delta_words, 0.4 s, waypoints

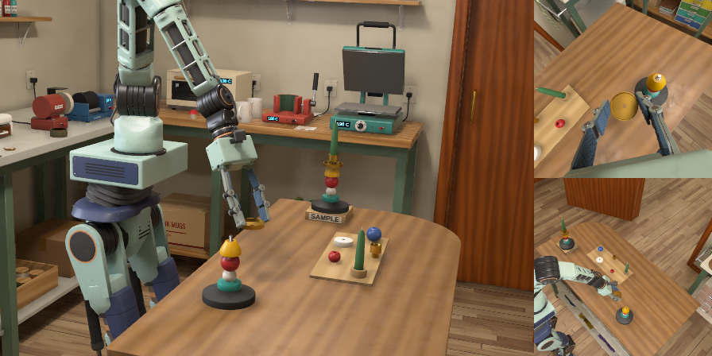R -14 460 1536, 34 84 -42, -78 1 -62, 57. Base. Camera 624, 1 24 97, 100 -4 0

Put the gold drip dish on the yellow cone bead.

R left 65 up 19 near 52 cw 8 close 9
